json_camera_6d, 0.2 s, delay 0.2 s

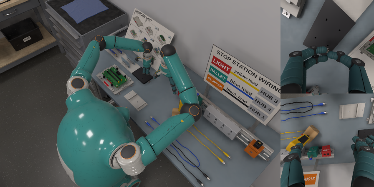R 140 -55 1215, 4 60 80, -61 -62 49, 126, tips 0 -75 146, 12 74 147, -12 74 147. L 53 -148 1555, 4 59 80, 31 -77 55, 0, tips 0 9 129, 12 -9 131, -12 -5 129. Base. Camera 1206, -4 -60 -80
{"right": {"position": [0.140, -0.055, 1.215], "rotation": [-0.794, 0.506, -0.336, -0.607, -0.623, 0.493], "gripper": 0.126, "thumb": [0.000, -0.075, 0.146], "index": [0.012, 0.074, 0.147], "middle": [-0.012, 0.074, 0.147]}, "left": {"position": [0.053, -0.148, 1.555], "rotation": [-0.950, -0.225, 0.218, 0.310, -0.774, 0.552], "gripper": 0.000, "thumb": [0.000, 0.009, 0.129], "index": [0.012, -0.009, 0.131], "middle": [-0.012, -0.005, 0.129]}, "base": [0.000, 0.000, 0.000]}

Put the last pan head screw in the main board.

{"right": {"position": [0.140, -0.055, 1.215], "rotation": [-0.794, 0.506, -0.337, -0.606, -0.623, 0.493], "gripper": 0.126, "thumb": [0.000, -0.075, 0.146], "index": [0.012, 0.074, 0.147], "middle": [-0.012, 0.074, 0.147]}, "left": {"position": [-0.005, -0.148, 1.521], "rotation": [-0.949, -0.226, 0.218, 0.311, -0.769, 0.558], "gripper": 0.000, "thumb": [0.000, 0.008, 0.128], "index": [0.012, -0.005, 0.130], "middle": [-0.012, -0.005, 0.129]}, "base": [0.000, 0.000, 0.000]}
